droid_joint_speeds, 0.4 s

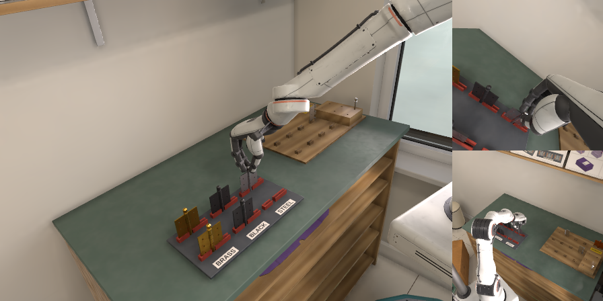R joints -39 14 116 -60 25 64, 561 345 107, 7 -1 -100, 97 24 6, 3, tips 20 54 176, 34 76 178, 8 80 178, -15 61 80, -31 59 72. Torso joints 526. Base. Camera -154 782 671, 76 -39 -51, -51 -85 -11

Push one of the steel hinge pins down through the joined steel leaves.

[0.01, -0.08, -0.02, 0.18, 0.06, -0.24, 0.83, 0.002, -0.020, 0.000, 0.000, 0.028, 0.000, 0.000, 0.022, 0.000, -0.001, -0.007, 0.021, 0.000, -0.007, 0.017, 0.000, 0.000, 0.000, 0.000]
